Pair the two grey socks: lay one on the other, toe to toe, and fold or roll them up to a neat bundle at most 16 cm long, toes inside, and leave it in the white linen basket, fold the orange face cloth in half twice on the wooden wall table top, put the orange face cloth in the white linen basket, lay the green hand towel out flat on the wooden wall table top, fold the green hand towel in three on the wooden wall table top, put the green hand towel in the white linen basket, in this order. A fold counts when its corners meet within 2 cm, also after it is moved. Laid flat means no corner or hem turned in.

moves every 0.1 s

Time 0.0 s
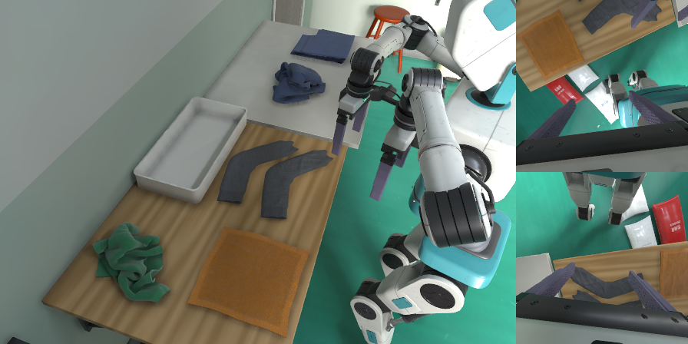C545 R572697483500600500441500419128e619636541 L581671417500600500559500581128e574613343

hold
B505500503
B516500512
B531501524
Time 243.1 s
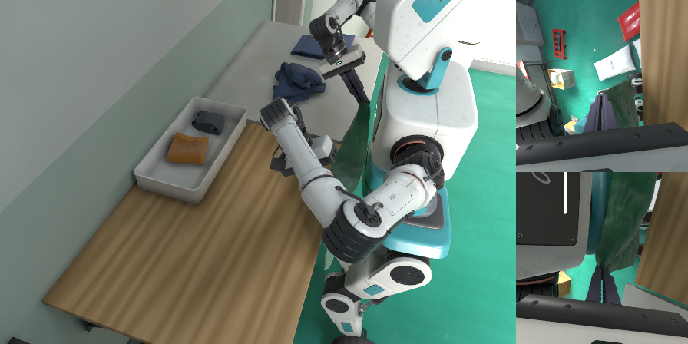C545 R587679510557580480425560526004e589630586 L551679405557580480425561526004e542632350

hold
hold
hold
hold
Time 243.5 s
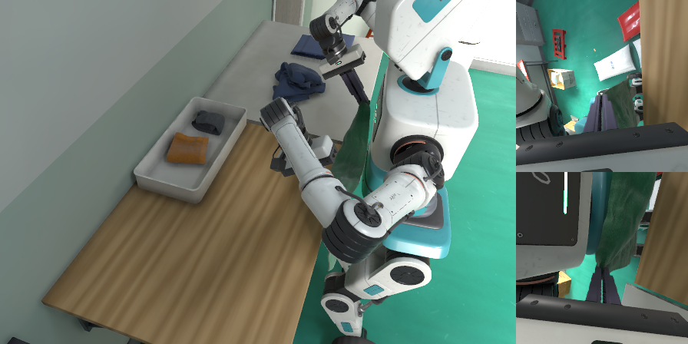C545 R587679510557580480425560526004e589630586 L551679405557580480425561526004e542632350

R501512500 L500513499
R502526501 L501527498
R503539501e498516504 L502540498
R503549501e498519505 L502548497
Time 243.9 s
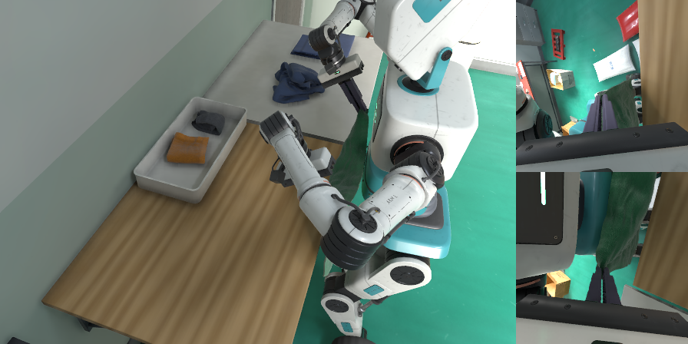C545 R588690510558579480425561526004e588634587 L552690405558579480425561526004e541636349

R504553502e497521504 L502553496
R503553502 L500554497
R498553504501500502500 L496553499501500503500e496514500
R491552506502500505500 L489551502502500505500e494512503
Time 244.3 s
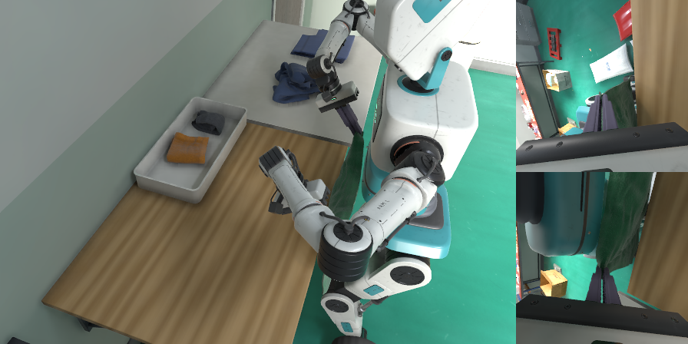C545 R589714511557580481425561526004e586645588 L552714404557580480424560526004e539644348

R478547509503501508500 L478547506503501508500e491508507
R467542513504501511500 L467542511504501511500
R460536516504500513500 L459536515505500513500
R456531516505500514500e492502495 L456531516506500514500
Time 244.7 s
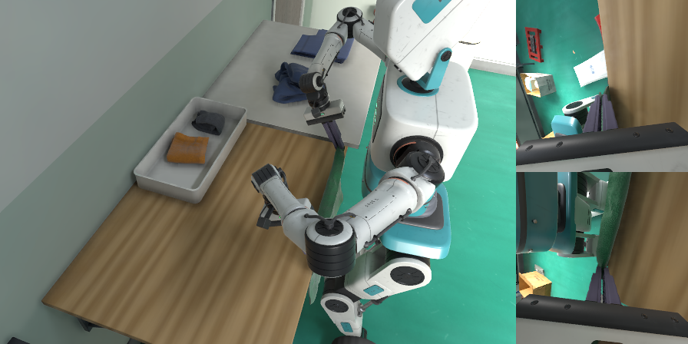C545 R576733516545588484417548529004e583651588 L538733408545588484417548529004e534648353

R453525517506500515500 L453526517506500515500
R451520518506500515500 L451520517506500515500e491500511
R451514518505500515500 L451513518506500515500
R451509518505500515500 L450509518505500515500
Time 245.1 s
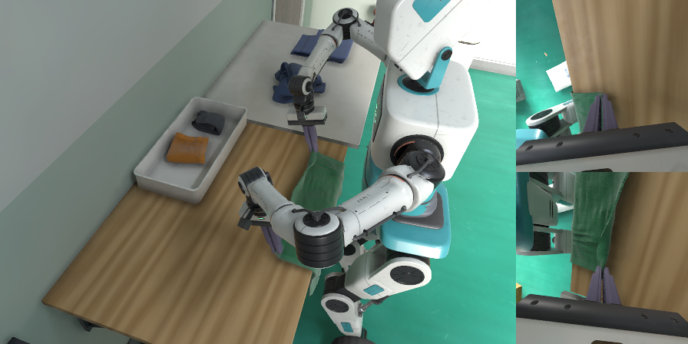C545 R555742523525596492409527531004e580650585 L517742415525596491409527532004e530648358

R450506518505500514500 L450506518505500514500
R450504518505500514500 L450504519505500514500
R453503517504500512500 L453504518505500512500e492498513
R457503516503500509500 L457504516504500509500e491499515
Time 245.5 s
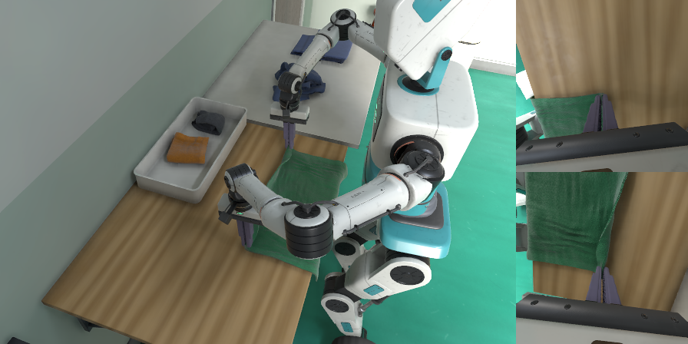C545 R533744531506600498406507533004e577651584 L496745423507600498406507533004e526649364

R460503514502500506500 L460502514502500506500
R464503513502500504500 L464502513501499504500
R470503512 L469502511
R475501510e489501491 L475502509
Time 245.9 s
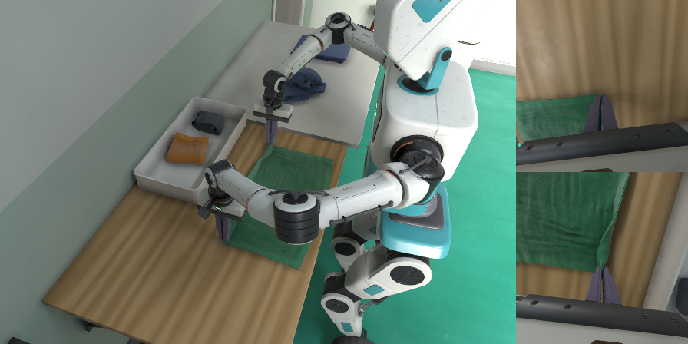C545 R517746536501600500405501533004e572652580 L479746428501600500405501532004e521651372

R485500505e493499494 L485501505
hold
hold
hold
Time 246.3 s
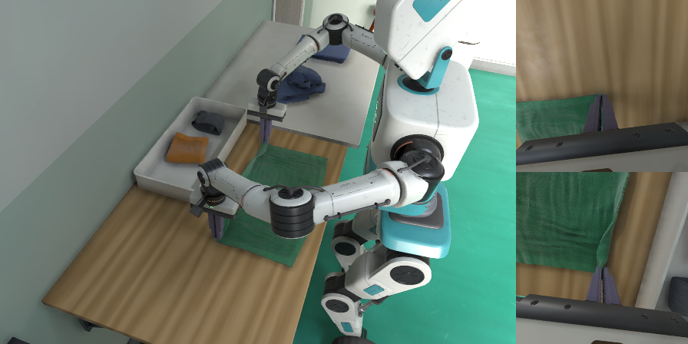C545 R513746537500600500405500532004e570652578 L476746429500600500405500532004e520651375

hold
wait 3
R499501501500500500510 L499500501500500501510
R498501501500500500516 L498501501500500500516
R497500501 L497500501
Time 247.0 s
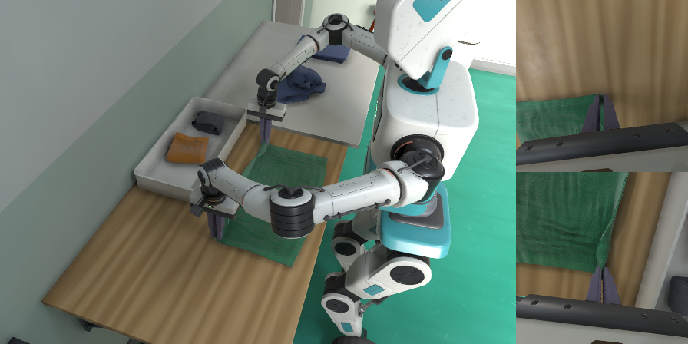C545 R513746538500600500405500533004e570652578 L475746429500600500405500532018e520651375

R497500501500500500522 L497500501500500500508
R497500501 L496500501
R495500501 L495501502
R492500502 L493500503
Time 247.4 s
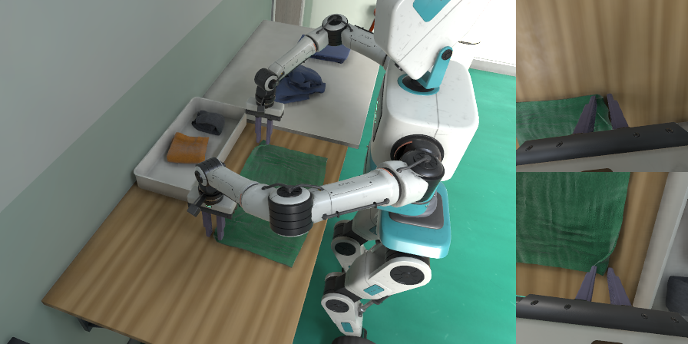C545 R511746538500600500405500533026e569653577 L473746430500600500405500532026e519652377

R490500504 L490499504
R487500506 L486499505
R484498506 L484499505
R482492506 L483493506
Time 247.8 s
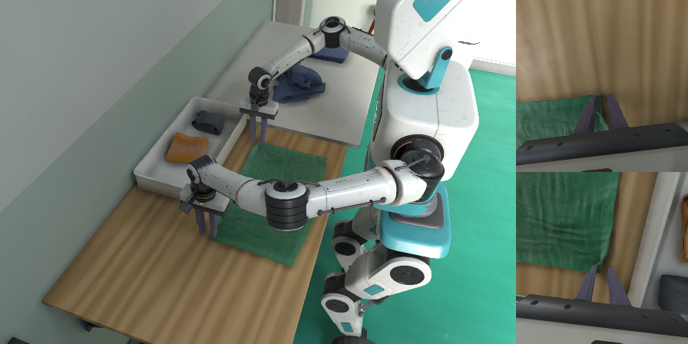C545 R505746540501600500405501533026e567654575 L468746432501600500405501532026e517653382

R483485506 L483485506
R487482505 L487482505
R492483503 L492483503
R497490501 L496490501
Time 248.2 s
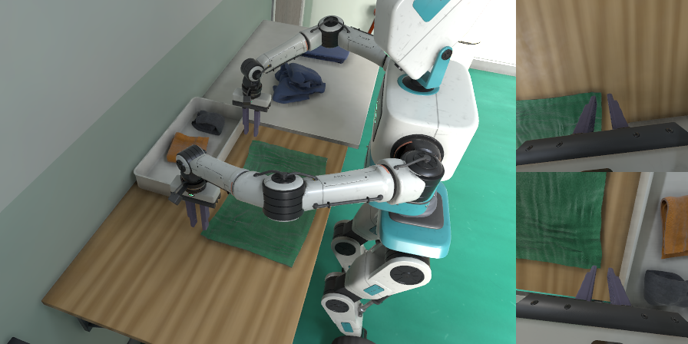C545 R499739542501600500405501533026e565651573 L462739434500600500405500532026e516651386

R499497500 L499496500
hold
hold
hold
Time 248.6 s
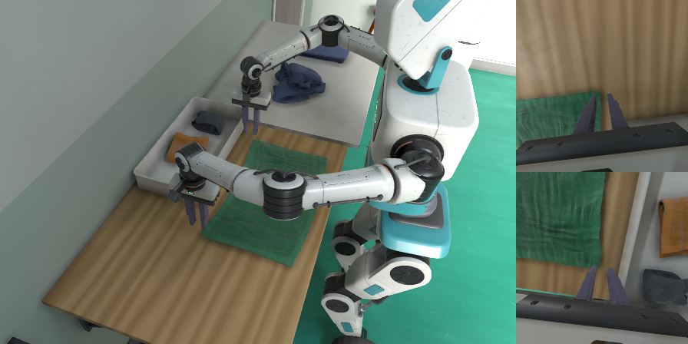C545 R499738542500600500405500533026e565651573 L462738434500600500405500532026e516651386

R511501496 L511502496
R524502491 L524503492
R535503487 L536503487
R543505484e520492517 L544505485
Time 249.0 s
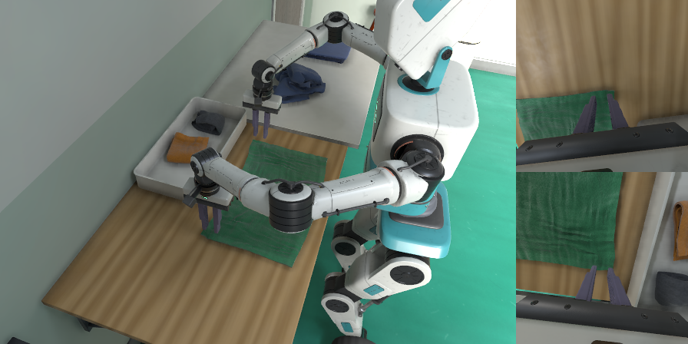C545 R511739538500600500405500533026e570650577 L474739430500600500405500532026e519649377

R548506483 L548506484e516492466
R548505483 L549505483e517493468
R548505483 L549505484
R548507483 L548507484
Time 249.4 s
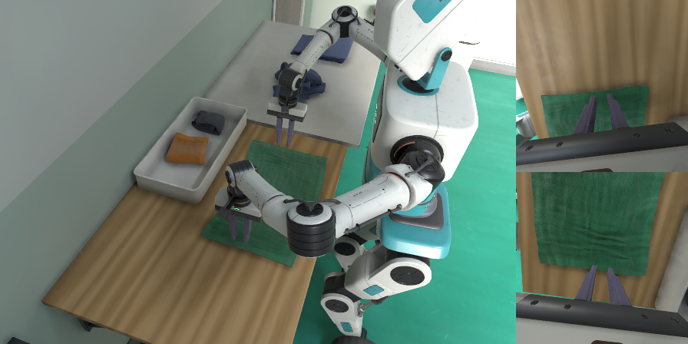C545 R532741531500600500405499533026e578648584 L495742423499600500405499532026e527647362

R542512484 L541512486
R534517487 L534517488
R523520491 L524520491
R515520495 L516520495
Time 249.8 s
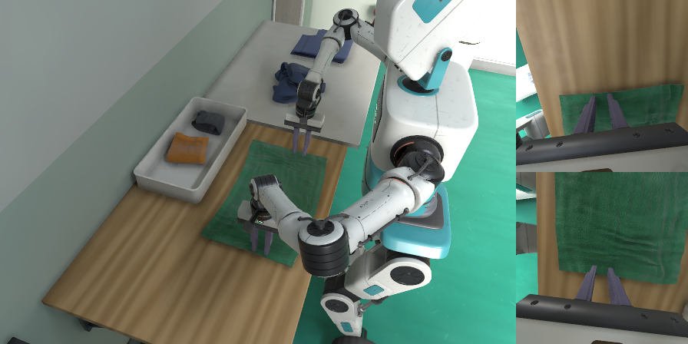C545 R546749526500600500406500533026e580651586 L508749419500600500405500532026e533651354

R511513496 L511512497
R509504496 L509504496
R510503497 L510504495
R510501497 L510502495
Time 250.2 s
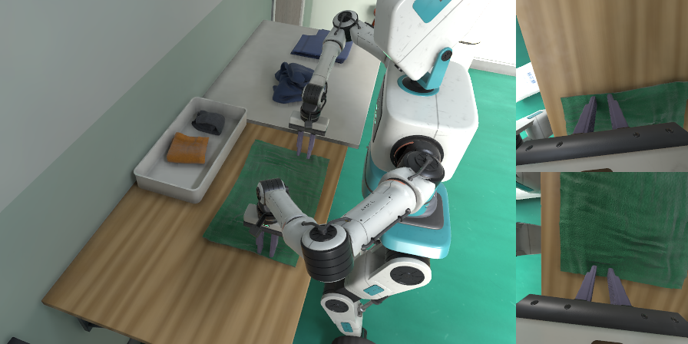C545 R549750525500600500405500533026e581653586 L512750418499600500405499532026e534652353

R508492498 L507492497e504495496
R503480500e504487502 L503481498e505491496
R500473500500500500500 L500474500e506491494
R500474500 L500474500e505491496
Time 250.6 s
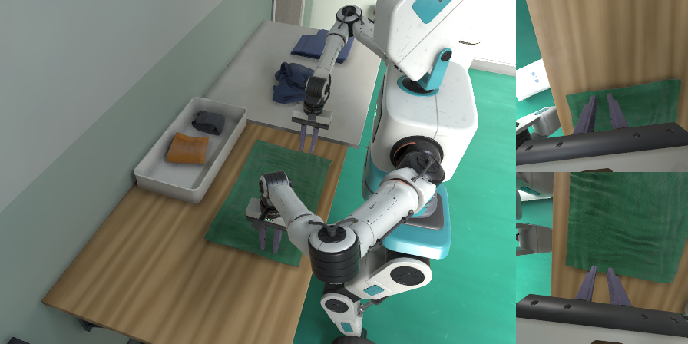C545 R551742524500600500405500533026e583649587 L514742417500600500405500532026e537649350

R500485500 L500484500
R499495500
hold
R500500500
